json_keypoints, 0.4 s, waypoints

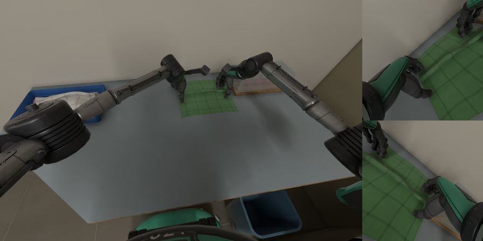R 622 -290 18, -3 7 -100, 99 13 -2, 63, tips 15 6 124, 21 84 125, 4 85 125, -13 85 122, -28 86 110. L 623 -98 18, -3 -8 -100, -99 16 1, 66, tips 15 -6 125, 21 -86 125, 4 -87 126, -12 -86 122, -27 -86 109. Base. Head -9 46. Camera 131 -12 471, 60 -10 -80, -15 -99 2
{"right": {"points": [625.3, -298.4, 138.0, 580.9, -294.9, 19.0, 663.6, -284.2, 17.7], "thumb": [15.0, 6.4, 124.5], "index": [21.0, 84.3, 125.4], "middle": [4.2, 85.3, 125.4], "ring": [-12.5, 84.7, 121.7], "little": [-27.7, 86.1, 109.5]}, "left": {"points": [626.3, -88.3, 137.9, 580.7, -91.7, 19.0, 665.4, -105.0, 17.8], "thumb": [15.2, -5.7, 124.8], "index": [20.7, -85.9, 125.5], "middle": [4.2, -87.2, 125.6], "ring": [-12.4, -85.7, 121.8], "little": [-27.3, -85.6, 109.5]}, "base": [0.0, 0.0, 0.000], "head": [-0.150, 0.801]}

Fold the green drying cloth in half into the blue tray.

{"right": {"points": [630.0, -297.9, 137.3, 594.0, -293.2, 17.7, 663.0, -284.3, 17.6], "thumb": [15.0, 14.1, 124.5], "index": [21.0, 76.5, 125.4], "middle": [4.2, 77.1, 125.5], "ring": [-12.5, 77.2, 121.7], "little": [-27.6, 79.2, 109.4]}, "left": {"points": [630.9, -88.8, 137.7, 593.6, -93.5, 18.2, 664.4, -104.6, 18.0], "thumb": [15.2, -12.8, 124.8], "index": [20.7, -77.4, 125.5], "middle": [4.2, -79.0, 125.6], "ring": [-12.3, -77.6, 121.8], "little": [-27.3, -80.4, 109.5]}, "base": [0.0, -0.4, 0.000], "head": [-0.153, 0.801]}
